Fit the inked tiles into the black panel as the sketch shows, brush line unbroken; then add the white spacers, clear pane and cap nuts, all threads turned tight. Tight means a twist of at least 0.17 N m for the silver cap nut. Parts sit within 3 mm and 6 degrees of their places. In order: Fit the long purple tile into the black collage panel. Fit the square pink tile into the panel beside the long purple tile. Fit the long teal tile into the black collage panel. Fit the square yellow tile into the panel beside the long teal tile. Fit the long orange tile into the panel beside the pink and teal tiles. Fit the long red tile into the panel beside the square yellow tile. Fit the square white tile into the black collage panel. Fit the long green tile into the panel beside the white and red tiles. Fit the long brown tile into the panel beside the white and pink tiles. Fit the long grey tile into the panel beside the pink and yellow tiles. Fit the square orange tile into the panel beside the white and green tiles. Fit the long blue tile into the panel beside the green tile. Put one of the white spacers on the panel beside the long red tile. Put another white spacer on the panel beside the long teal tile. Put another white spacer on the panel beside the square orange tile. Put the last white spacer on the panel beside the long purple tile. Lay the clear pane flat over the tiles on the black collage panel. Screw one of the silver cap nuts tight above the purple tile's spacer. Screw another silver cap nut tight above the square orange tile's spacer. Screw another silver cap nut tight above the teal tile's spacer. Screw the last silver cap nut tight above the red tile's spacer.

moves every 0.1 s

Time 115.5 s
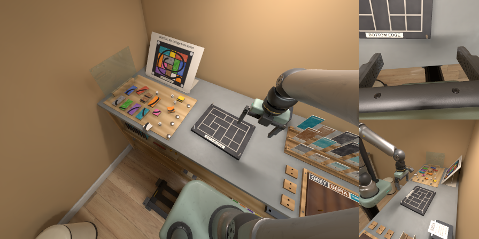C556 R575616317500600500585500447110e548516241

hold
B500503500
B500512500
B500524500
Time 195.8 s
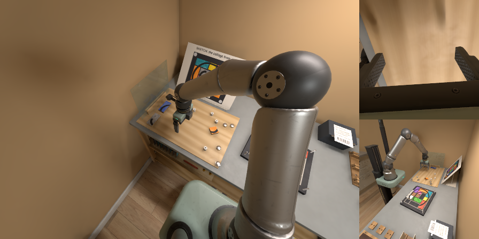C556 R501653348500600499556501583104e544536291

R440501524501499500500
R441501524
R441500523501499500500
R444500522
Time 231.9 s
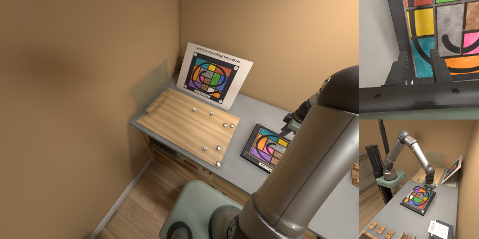C556 R629651333501600500437500423033e574538287

R446500529
R446500528
R446500528500501500500
R446500528
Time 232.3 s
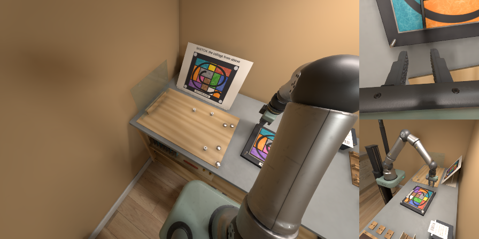C556 R605651346500600500436500424033e562537290

R446500529
R446500529
R445500529500501500500
R445500528
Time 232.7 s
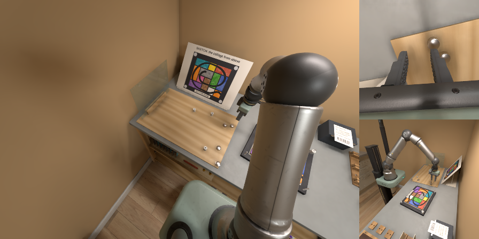C556 R581651358500600500435500424033e550538293

R446500528
R447501529500501501500
R449503527
R455509523
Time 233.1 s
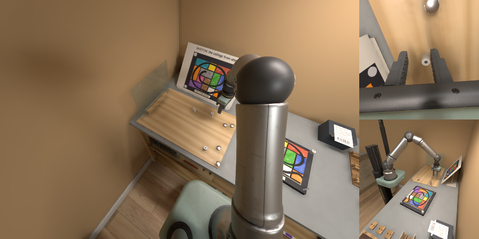C556 R558652371500600500434500425033e539542298

R468513517
R482517510501501500500
R492514504
hold
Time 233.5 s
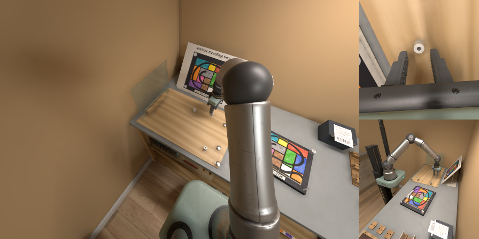C556 R551658374500600500433500425033e534547302

R500501500
hold
hold
R501508500
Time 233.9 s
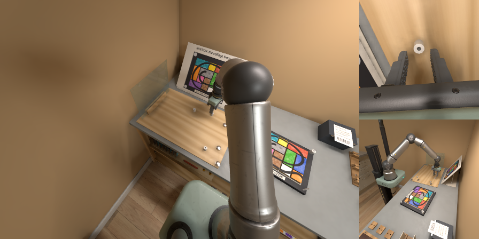C556 R551659375500600501433500425033e534547302

R501516500
R500518500
R500515499
R500511499
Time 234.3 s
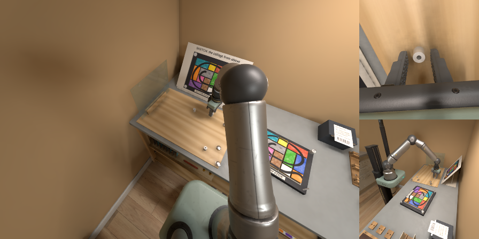C556 R551666374500600500433500426033e535550305

R500506500
hold
hold
R500500500499500500468
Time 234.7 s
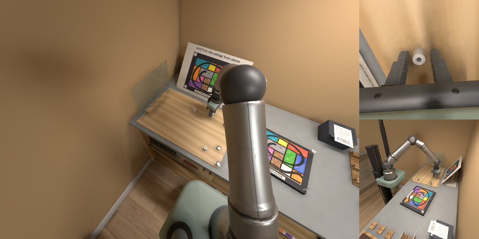C556 R551667374500600500433500425033e535551306

hold
hold
hold
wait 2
R500492500
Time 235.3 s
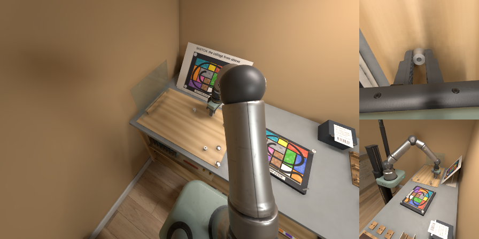C556 R551666374500600499433499425016e535551306

R501482500
R507471497
R516465495
R532473489500499500500
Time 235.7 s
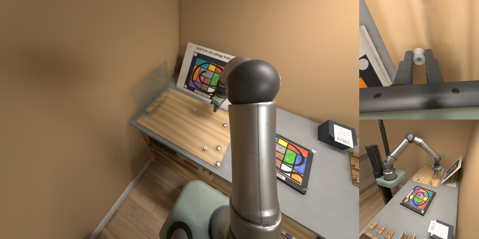C556 R556654373500600500434500425016e536545301

R546486485
R555495482
R558498480
R559500480
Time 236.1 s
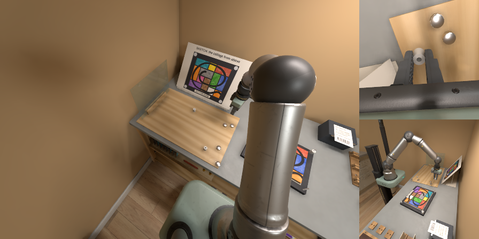C556 R581651364500600500434500425016e547541297

R559500481
R559500481
R558500481
R552500482
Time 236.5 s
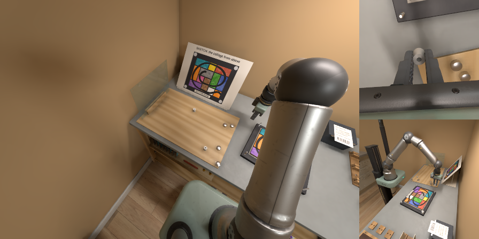C556 R606651356500600500434500425016e560542296

R543501485
R528505491
R514509496
R505506499
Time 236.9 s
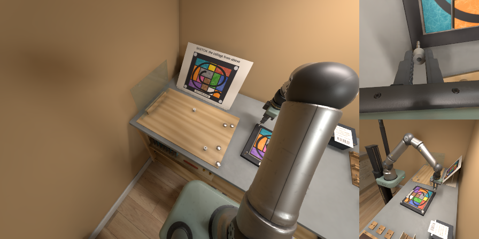C556 R617654352500600500434500425016e567544296

hold
R500500500
R500500500500499500500
hold
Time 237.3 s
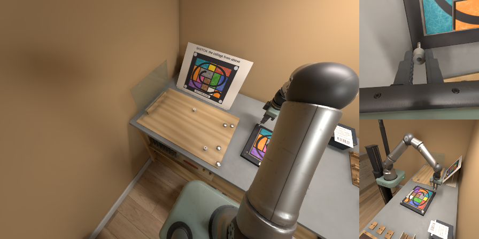C556 R617654352500600500435500424016e567544297

hold
R499503500
R499507500
R500510500
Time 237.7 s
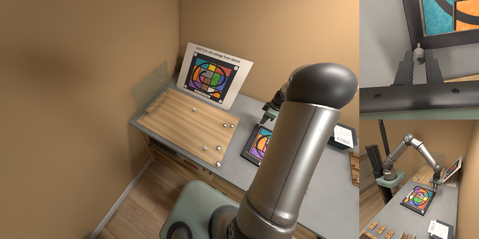C556 R617656352500600500435500424016e567544297

R500512500
R500515500
R500517500
R500514500
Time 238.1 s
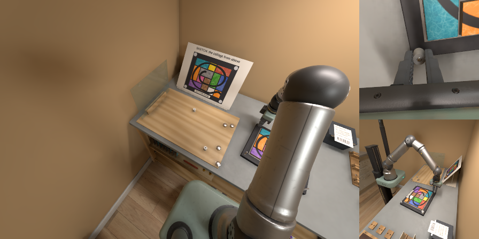C556 R617663352500600500435500424016e569547300

R500509500
R501505500
R501502500
hold
hold
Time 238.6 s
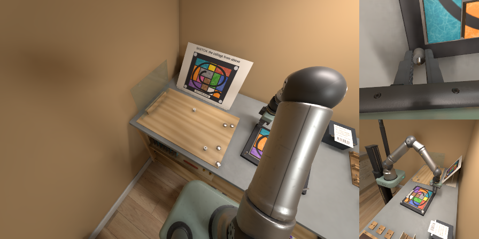C556 R617664352500600500435500424016e569549300

R500500500500500500510
R500500500500500500509
hold
hold
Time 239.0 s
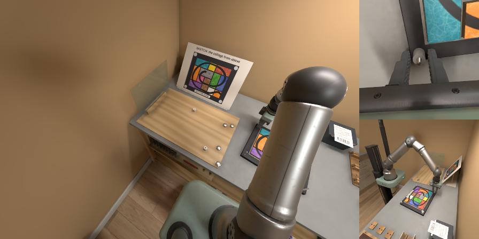C556 R617664352500600500435500424025e569549300

R500496500
R500488500
R496478501
R489470504
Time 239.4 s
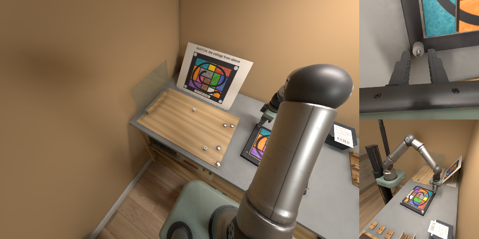C556 R616657352500600500435500424025e568546298

R475473508
R459485513
R448495517500501500507
R443499519
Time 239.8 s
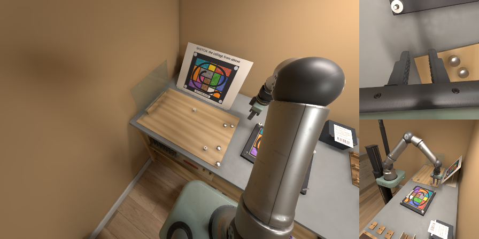C556 R597651359500600500434500425032e558541296

R441500519
R440500519
R440500520
R440500520
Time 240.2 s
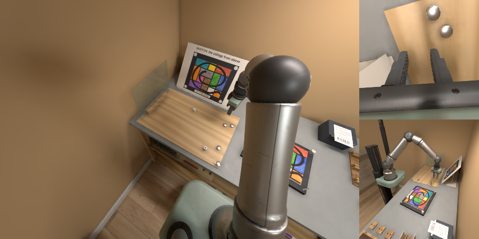C556 R570651368500600500434500425032e545541298

R441500519
R441500519
R440501519
R440500519
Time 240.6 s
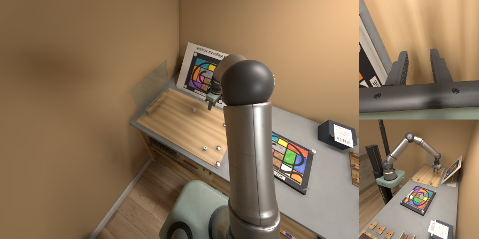C556 R544651376500600500434500425032e533545300

R444503518
R451508516
R464514512
R479517507
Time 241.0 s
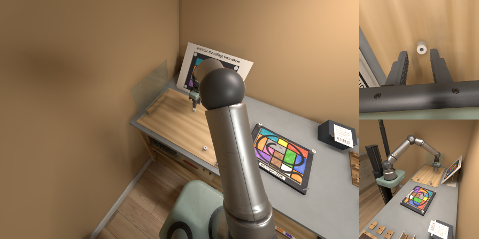C556 R525656382500600500434500425032e523551303

R491514503
R497506501
hold
R500500500500501500500
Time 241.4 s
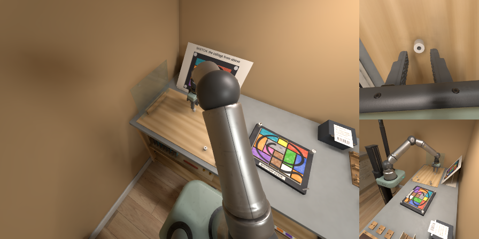C556 R523658383500600500434500425032e521554305

hold
hold
R501509499
R501517499
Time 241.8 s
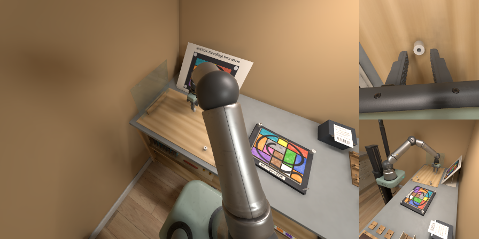C556 R523661382500600500433500426032e521554305

R501518499
R500514500
R500510500
R500506500
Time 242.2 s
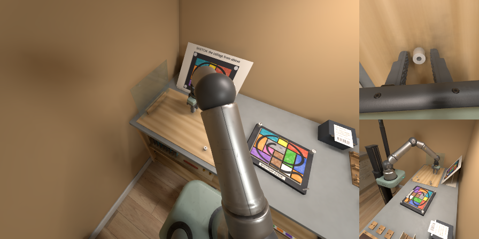C556 R524667382500600500433500426032e521557307

R500502500
hold
R500500500500500500468
hold
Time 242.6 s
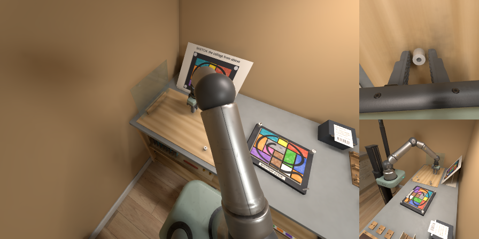C556 R524667382500600500433500425017e521557307

hold
hold
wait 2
R500491500
R501480499
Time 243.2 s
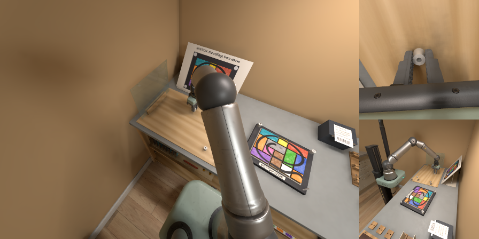C556 R524664382500600500433500425017e521557307

R507469494
R515466486500499500500
R527475473
R538488462
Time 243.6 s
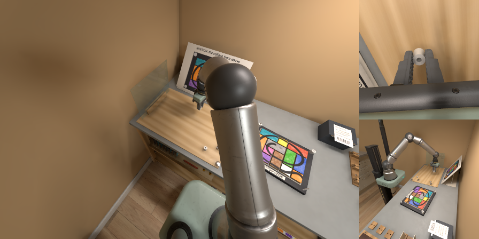C556 R533652373500600501434500425017e525546299

R544496457
R546498455
R546500454499499500500
R546500454
